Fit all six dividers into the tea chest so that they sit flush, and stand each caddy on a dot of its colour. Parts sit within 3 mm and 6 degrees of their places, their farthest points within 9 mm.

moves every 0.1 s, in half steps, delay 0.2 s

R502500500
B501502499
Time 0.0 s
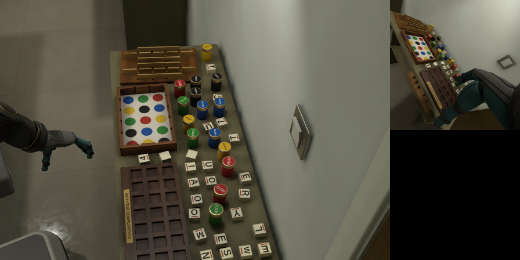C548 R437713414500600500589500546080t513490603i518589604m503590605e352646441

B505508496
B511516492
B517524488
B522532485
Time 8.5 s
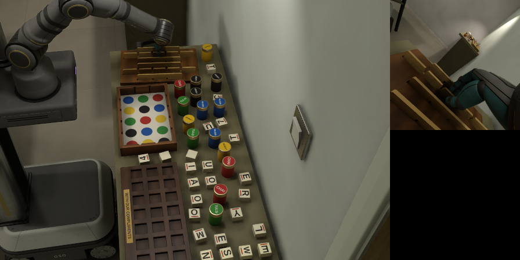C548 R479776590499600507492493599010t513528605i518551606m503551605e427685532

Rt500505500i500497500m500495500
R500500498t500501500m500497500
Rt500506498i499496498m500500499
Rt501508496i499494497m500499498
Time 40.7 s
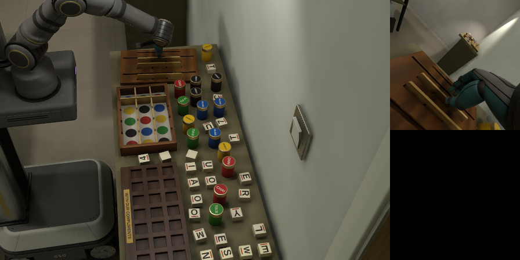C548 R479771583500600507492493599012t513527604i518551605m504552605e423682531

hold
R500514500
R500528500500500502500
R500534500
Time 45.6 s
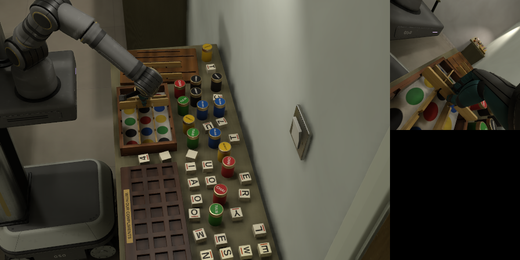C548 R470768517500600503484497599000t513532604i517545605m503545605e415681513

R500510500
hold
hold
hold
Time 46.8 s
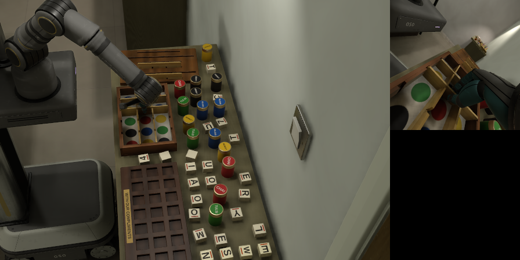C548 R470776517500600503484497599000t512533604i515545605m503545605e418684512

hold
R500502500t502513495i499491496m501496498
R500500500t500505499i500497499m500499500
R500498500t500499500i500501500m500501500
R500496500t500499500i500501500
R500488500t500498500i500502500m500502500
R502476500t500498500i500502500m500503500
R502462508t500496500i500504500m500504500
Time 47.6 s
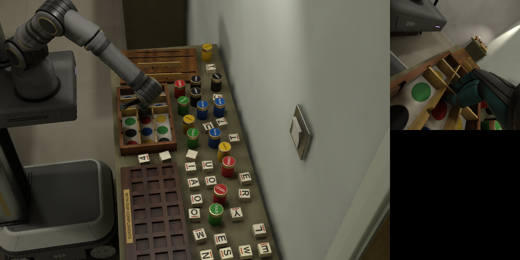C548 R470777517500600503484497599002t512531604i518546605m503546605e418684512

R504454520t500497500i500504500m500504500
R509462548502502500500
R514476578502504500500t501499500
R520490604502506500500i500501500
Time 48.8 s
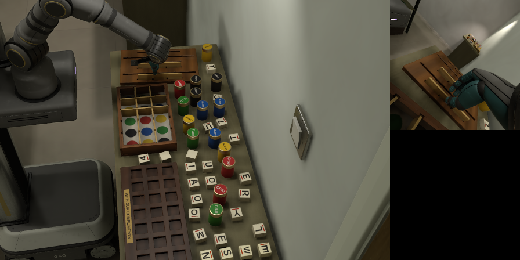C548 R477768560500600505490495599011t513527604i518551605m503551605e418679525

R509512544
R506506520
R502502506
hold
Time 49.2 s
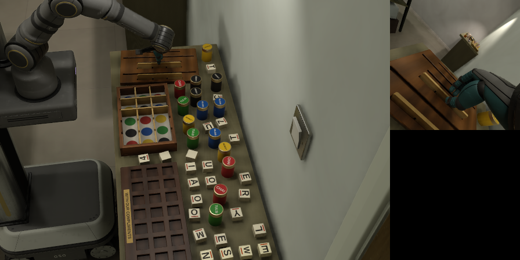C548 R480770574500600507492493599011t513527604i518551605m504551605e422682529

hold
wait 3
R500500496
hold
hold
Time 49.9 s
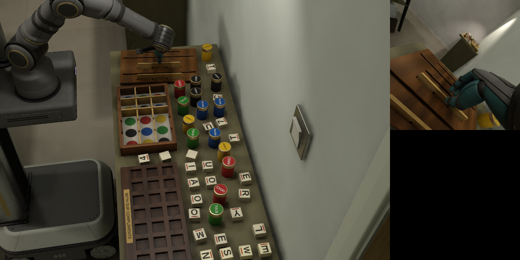C548 R480771575500600507492493599011t513527604i518551605m504551605e423682529

R500498500
hold
R500502500
R500514500
R500528500
R500532500
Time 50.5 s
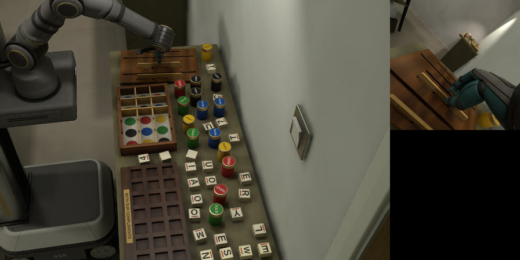C548 R480771575500600507492493599011t513527604i518551605m504551605e423682529

R500528500t500503500i500497500m500497500
R500518500t500505500i500495500m500495500
R500510500i500495500
R500504500t500505500i500494500m500495500
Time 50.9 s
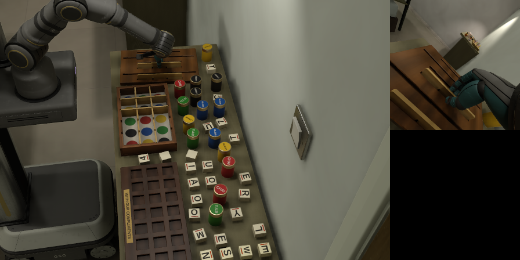C548 R480777575500600507492493599009t513529604i518550605m504550605e425684528

Rt500504500i500494500m500495500
Rt500501500i500497500m499500500
Rt500505498i500496498m500499499
Rt501508497i500495497m500499498
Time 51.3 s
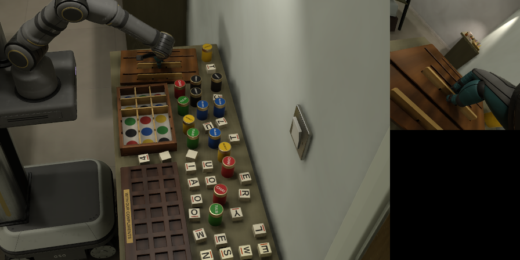C548 R480777575500600507492493599001t513532605i518545606m504546606e426685528

Rt501507497
R500490498t501508498i499494498m500497499
R500476498m500496499
R500454496
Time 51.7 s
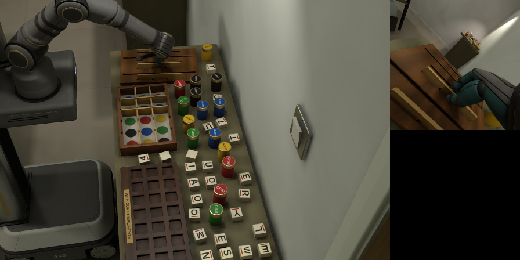C548 R480777575500600507492493599000t513533604i518545606m503546605e425685528

R500436490
R497428470
R493432444498498502500
R490450416498496502500
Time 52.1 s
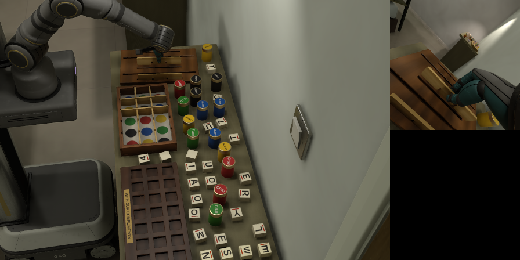C548 R480769574500600507492493599000t513533605i518545606m503545605e422682529

R488470398
R489486388500496500500
R487494386500496500500
R487500386498496500500
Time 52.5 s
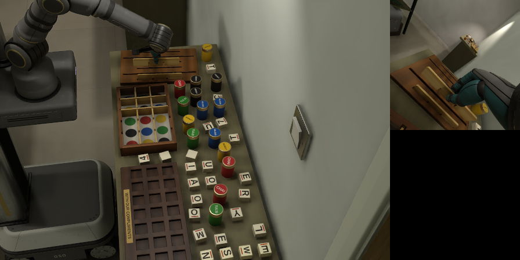C548 R478760558500600506491494599000t513533605i518545606m503545605e416677526

R487500386498496500500
R487500386498496500500
R487500386498496502500
R487506388498496502500
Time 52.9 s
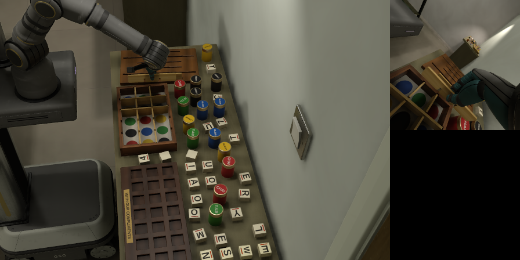C548 R475760537500600506488494599000t513533605i518545606m503545605e414678521

R489512390
R488518400498496500500
R490522416
R493520440
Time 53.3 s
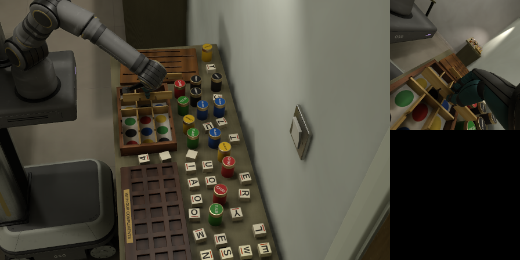C548 R473762514499600505485495599000t513532605i518545606m503545605e415682512

R497516460
R498508480
hold
R500500500
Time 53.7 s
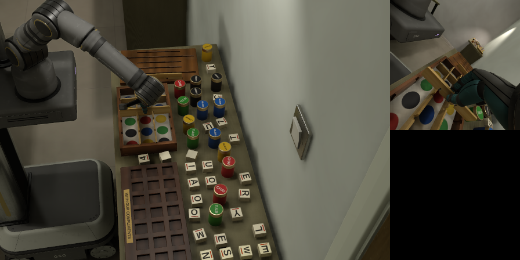C548 R472765505499600505485495599000t513532605i518545606m503545605e416684509

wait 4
R502500502
Rt500508497m500498499
hold
hold
R500504500498498500500
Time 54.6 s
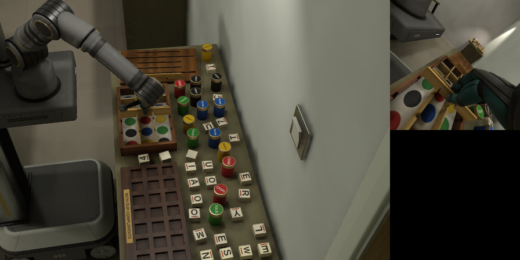C548 R472765505499600504485496599000t513533605i518545606m503545605e417685509

R500508500
R500512500498498498500
R500514500
R500514500
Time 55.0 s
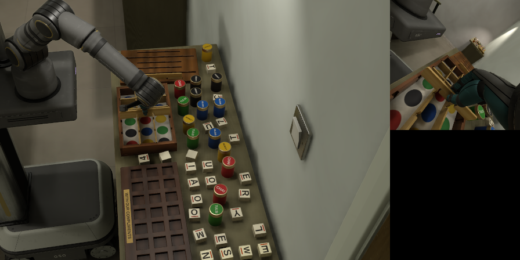C548 R472766505500600503484497599000t512533605i518545606m503546605e417685509

R500514500
R500514500
R500514500
R500510500
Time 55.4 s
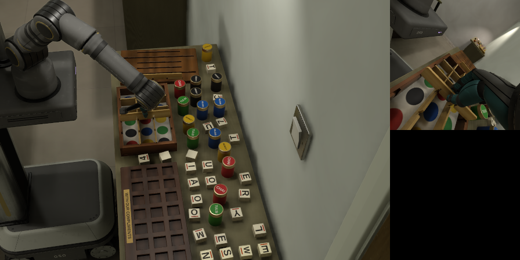C548 R472769505500600503483497599000t512533605i518545606m503546605e417685508

hold
hold
hold
R500510500502500500500t501513495i499491496m501496498
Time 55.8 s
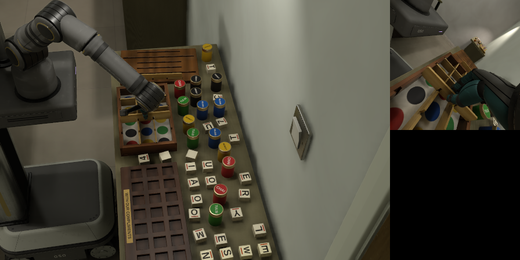C548 R472770505500600503483497599000t512533604i517545606m503546605e418686508

R502518498504500500500t502519492i499486494m501494497
R502526498t502519492m501493497
R502526498504502502500m500493497
R500524498
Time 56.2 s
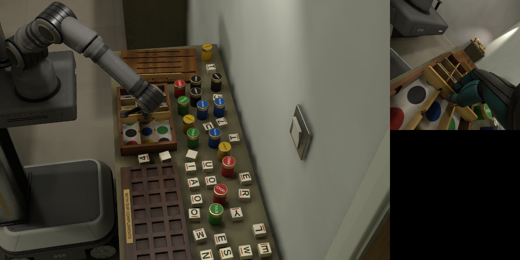C548 R472772505500600505483495599000t512534604i517545606m504546605e418687507

R500520498
R500516500
R500514500
hold
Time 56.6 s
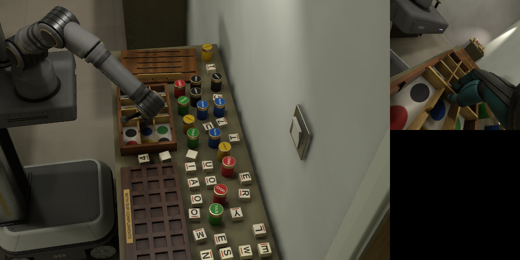C548 R472776505499600506484494599000t512534604i518545606m503545605e420689506

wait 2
R500502500t502514495i499489496m500495498
R500500500t501505499i500496499m500498500
R500498500t500499500i500501500m500501500
R500496500t500499500i500501500m500501500
R500488500t500499499i500502499m500502499
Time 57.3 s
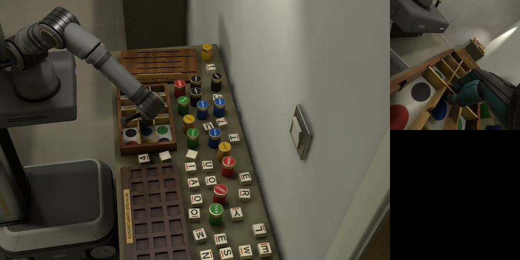C548 R472777505500600506484494599000t512533605i518545606m503546606e420690505

R502478502t500498499i500502499m500503499
R502464508t500496500i500507500m500505500
R506454520t500495500i500505500
R509462546500502500500
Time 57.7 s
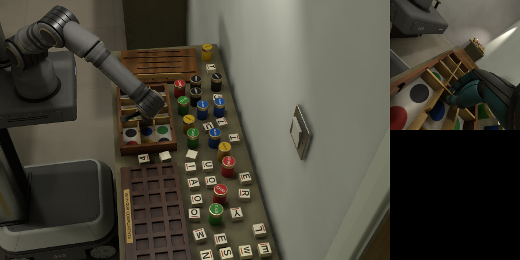C548 R472773505500600506484494599007t512530604i518549605m503549605e419688506

R512476574500504500500t500499500
R516490600
R519496614500504500500
R521500621502504500500
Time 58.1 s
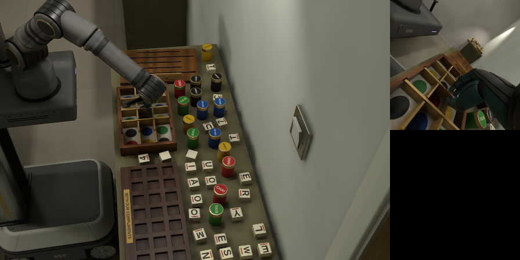C548 R474768517500600506486494599012t512527604i518552605m503552606e417683512

R521500623502506500500
R519500622
R519502620502504500500
R518508608502504502500
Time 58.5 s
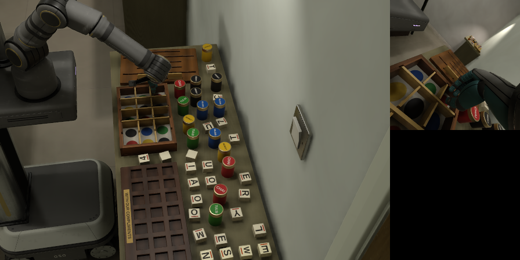C548 R477768537500600506489494599012t512527604i518552605m503552606e418682517

R516514590
R511514564500504500500
R507512540
R504506520
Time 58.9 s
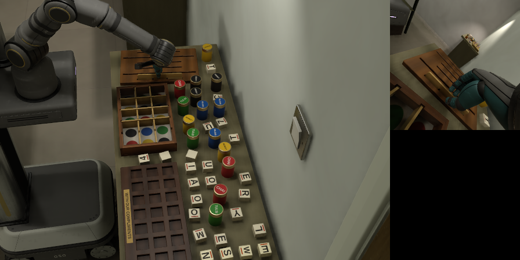C548 R480770556499600507491493599012t512527604i518552605m503552606e421682522

hold
hold
hold
hold
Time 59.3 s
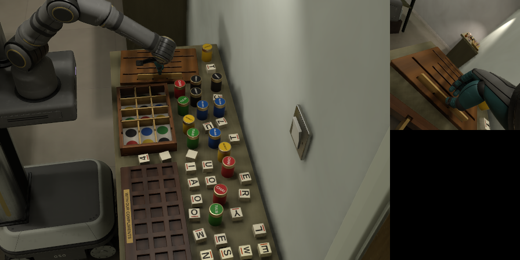C548 R481771560499600506492494599012t512527604i518552605m503552606e422682524

hold
R500500498
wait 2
R500516498e508504504
R500530498502500500500
R502536498
R502528498t501502500i500497500m500497500
R502518498t501505500i500495500m500494500
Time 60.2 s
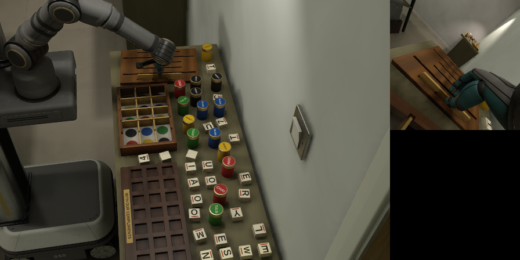C548 R481773560499600507492493599012t512527604i518552605m503552606e423683524

R500510498i500495500
Rt500504500i500494500m500494500
R500502500t500504500i500494500m500495499
Rt499500500i500496500m500498499
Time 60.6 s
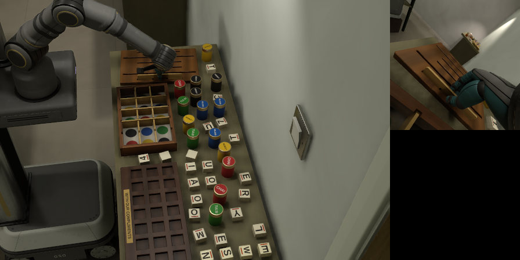C548 R481777560499600507492493599004t513530604i518548606m503547606e425685523

Rt500504498i499497498m501498498
Rt501507497i499496497
R500498498i499497498
R500490498
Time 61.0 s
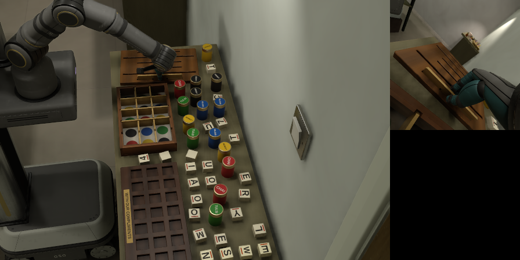C548 R481778560499600507492493599001t513531604i518544606m504545605e425685523

R500476498
R500454496t501505499i500496498m500497499
R500436490
R497428470500498500500
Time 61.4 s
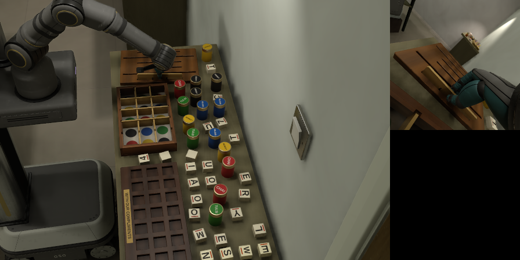C548 R481776560499600507492493599001t513532604i517545606m504546605e424684523

R493432446
R492450420498496500500
R490470402498496500500
R488488392498496500500
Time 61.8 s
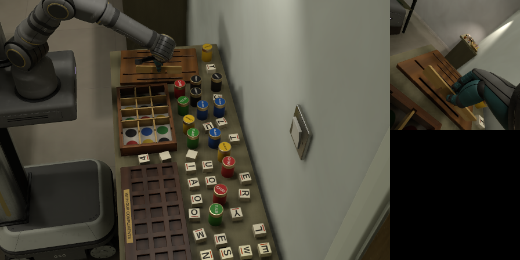C548 R480764555500600507491493599000t513532604i518545605m504545605e419680524

R489496390
R489500390498496500500
R488500392
R489500390498496502500
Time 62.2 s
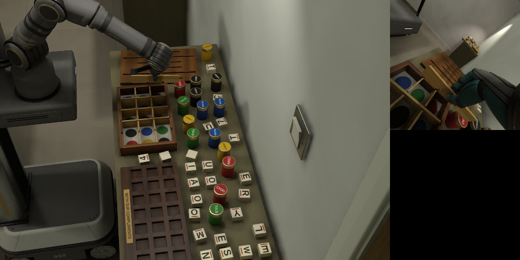C548 R478760536500600506489494599000t513532604i518545605m504545605e416679519

R488502392498496502500
R488506392498496500500
R488512394498496500500
R490518404
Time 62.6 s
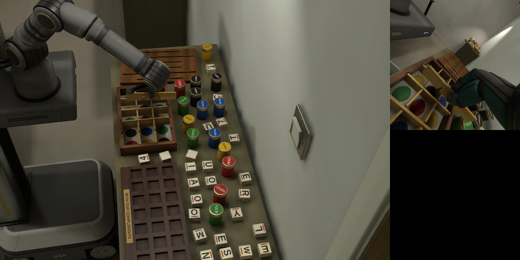C548 R476760516499600505487495599000t513532604i518545605m504545605e417683513

R492524418500496500500
R493522442
R495516462
R498508482498500500500
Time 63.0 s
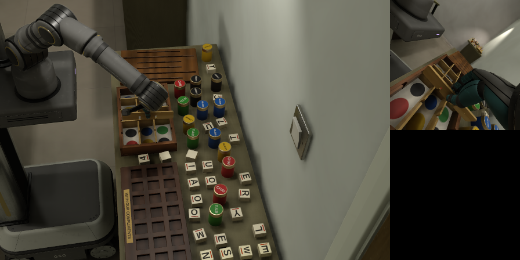C548 R475763498499600505484495599000t513532604i518545605m504545605e419689505

hold
hold
hold
hold
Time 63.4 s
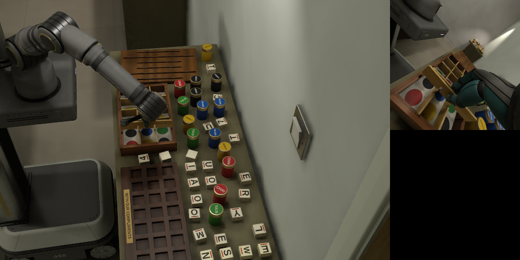C548 R474765492500600505484495599000t513532604i518545605m504545605e420691503

hold
R500498502
hold
hold
R502500502
Rt500506498i500497499m500499500
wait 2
R498504500498498498500
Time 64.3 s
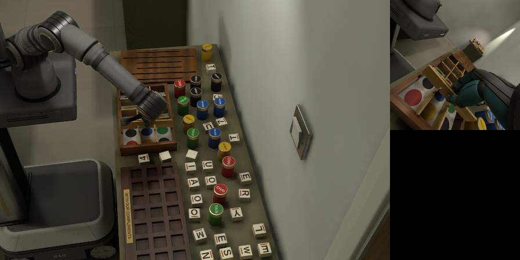C548 R474765493499600504484496599001t513532604i518545605m504545605e420691503

R498508502494496494500m500497499
R498512502494496494500
R500512502496496494500
R500514500
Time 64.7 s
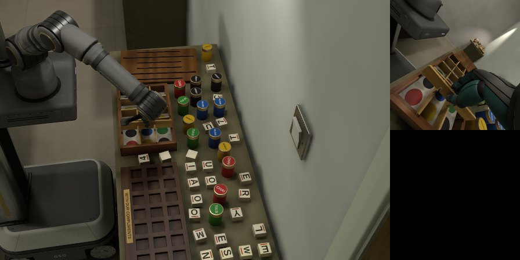C548 R474766493501600503483497598000t513532604i518545605m504546606e420691503

R500514500
R500514500
R500514500
hold
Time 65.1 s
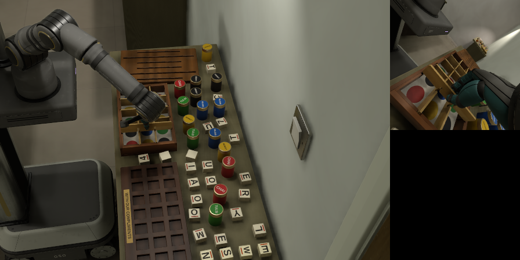C548 R474769493503600502481499598000t513532604i518545605m504545606e419690504

hold
hold
hold
hold
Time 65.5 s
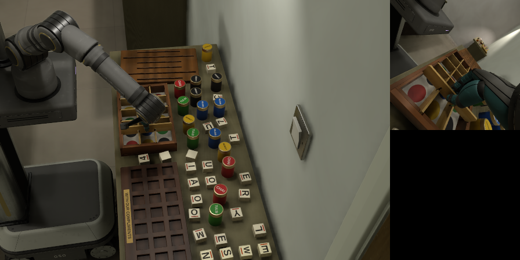C548 R474771493503600502481499598000t513533604i518546605m504545606e420691503

R502510500502500502500t501507497i499495498m500497498
R502518500506502502500t502513495i499491497m500495497
R502526498508502502500t502517493i499489495m500494496
R502526498i499488495
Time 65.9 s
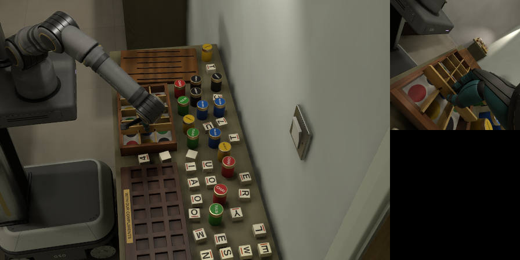C548 R474771493503600502481498598000t513533604i518545605m504545606e420691503

R502524498
R502518500i499489495
R500514500m500494498
R500510500
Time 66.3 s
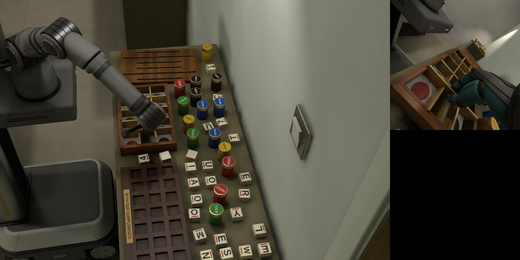C548 R474776493502600505482495598000t513533604i518545605m503545605e421694501

R500508500
hold
hold
R500502500t501512495i499492497m501496498
